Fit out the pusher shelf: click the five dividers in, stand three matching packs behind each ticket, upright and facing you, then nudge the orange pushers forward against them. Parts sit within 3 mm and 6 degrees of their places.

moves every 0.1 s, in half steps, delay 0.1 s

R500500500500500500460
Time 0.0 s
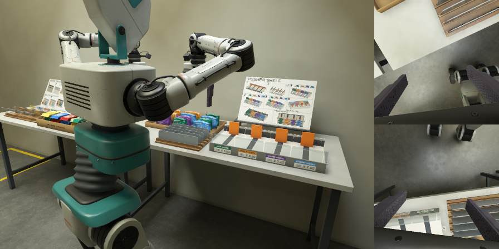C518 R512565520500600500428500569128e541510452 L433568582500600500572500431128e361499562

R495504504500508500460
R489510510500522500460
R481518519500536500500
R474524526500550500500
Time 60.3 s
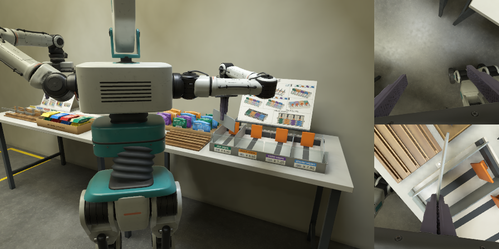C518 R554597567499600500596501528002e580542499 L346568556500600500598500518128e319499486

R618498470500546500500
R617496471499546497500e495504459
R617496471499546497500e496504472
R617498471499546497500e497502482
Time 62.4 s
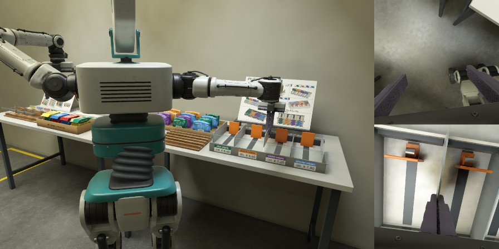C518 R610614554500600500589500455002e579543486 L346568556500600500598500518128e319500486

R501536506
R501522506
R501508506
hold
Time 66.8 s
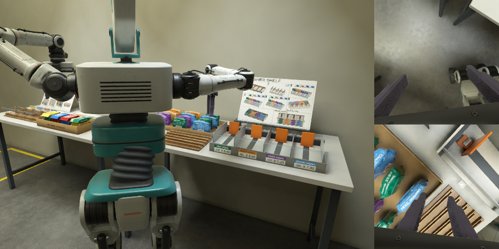C518 R535602609500600499512499401046e566540541 L346568556500600500598500518128e319499486

R400502577503540499500
R399500576503538499500
R400502574502538501500
R402506573502538501500
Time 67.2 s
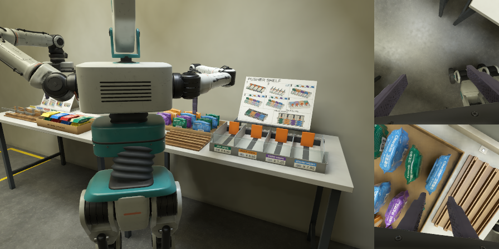C518 R513602626500600499482499402046e548539560 L346568556500600500598500518128e319499486

R410510569502534501500
R433520550503524499500
R463526529503514499500
R487520513
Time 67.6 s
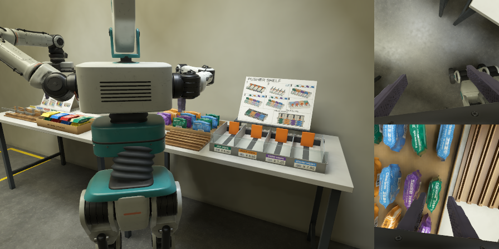C518 R494605639500600499458499409046e525540571 L346568556500600500598500518128e319499486

R498508503500502500500
hold
hold
R502500501
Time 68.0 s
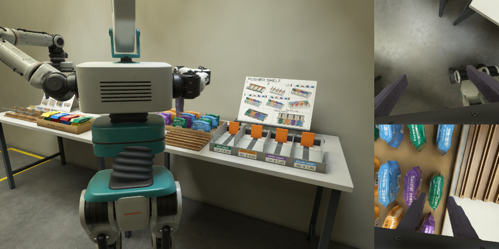C518 R492607641500600499456499410046e521541572 L346568556500600500598500518128e319499486

hold
R502512501
R502534501500502500500
R502552501500504500500
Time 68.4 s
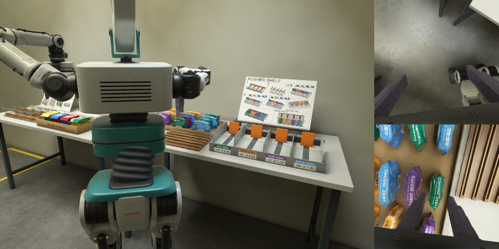C518 R492608641500600500456500410046e521541572 L346568556500600500598500518128e319499486

R502558501
R500556500
R498548499
R500534500
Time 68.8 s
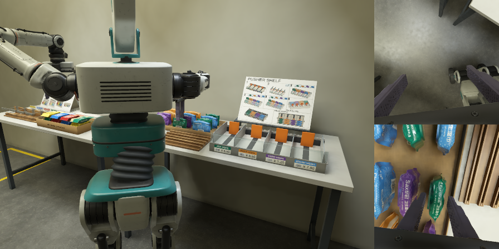C518 R492620641500600499454499411046e520547572 L346568556500600500598500518128e319499486

hold
hold
hold
hold
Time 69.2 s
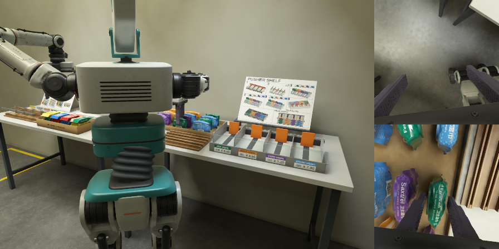C518 R492624641500600500454500411046e520549572 L346568556500600500598500518128e319499486

R500500500500500500492
hold
hold
hold
hold
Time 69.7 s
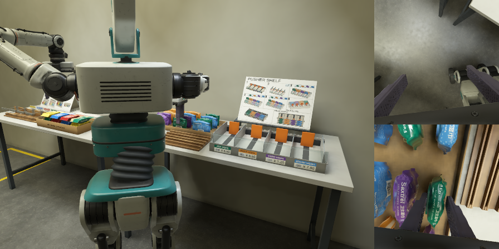C518 R492624641500600500454500411040e520549572 L346568556500600500598500518128e319499486

hold
R500472500
R500438500
R499402502
R502384497500498500500
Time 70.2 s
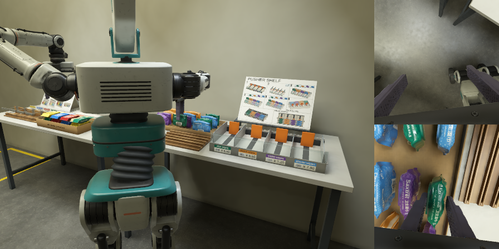C518 R492616641500600500454500411040e521546572 L346568556500600500598500518128e319499486

R510384487500486500500
R520400472500470500500
R531438458500454500500
R540474447500442500500
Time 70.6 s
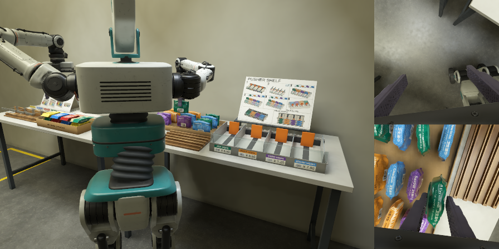C518 R495592637500600500469500405040e526535571 L346568556500600500598500518128e319499486

R545494443500438500500
R543498442500436500500
R544498440497436501500
R544498440497436501500
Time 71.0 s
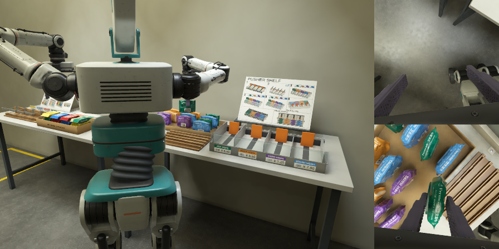C518 R505591625500600501516501401040e543535563 L346568556500600500598500518128e319499486

R543498442498436499500
R543500442498438499500
R543498442498438499500
R543498442499436502500e546496449
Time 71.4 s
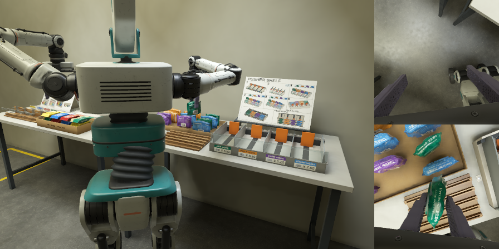C518 R515591612500600500560500420040e556536553 L346568556500600500598500518128e319499486

R543498442499436502500
R543498442500436500500
R545496443498436499500
R545498443498436499500
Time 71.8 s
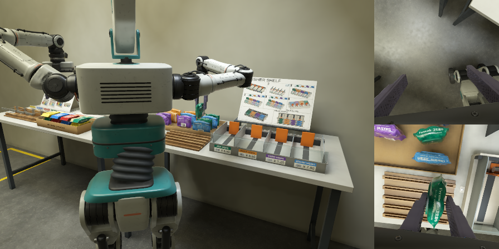C518 R524590599500600501591501458040e567537540 L346568556500600500598500518128e319500486

R543498442498436499500
R543498442500436500500
R543498442500436500500
R543498442498436499500
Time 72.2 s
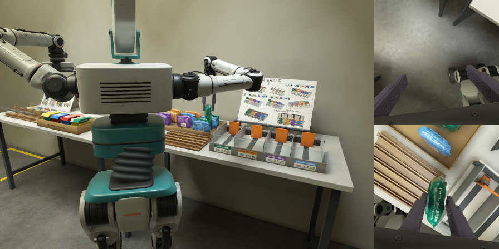C518 R534590587500600501600500505040e574539527 L346568556500600500598500518128e319500486

R543496442498436499500
R545498443497436501500
R545498443497436501500
R543498442500438500500
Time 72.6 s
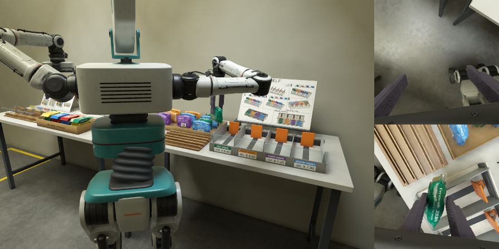C518 R544590574500600500586500552040e579541512 L346568556500600500598500518128e319500486

R543498442500438500500
R541498445498440499500
R531498458498452499500
R520498472500468500500
